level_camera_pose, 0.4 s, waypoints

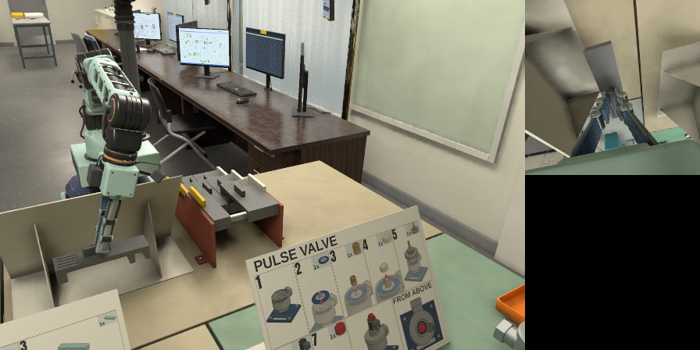R -326 503 743, -27 95 -14, 49 1 -87, 12. Base. Camera 1557, 1 42 91, 100 -2 0
R418626436473595486549501413012 B500500500

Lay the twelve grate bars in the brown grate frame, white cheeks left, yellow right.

R431592457473595486547501412000
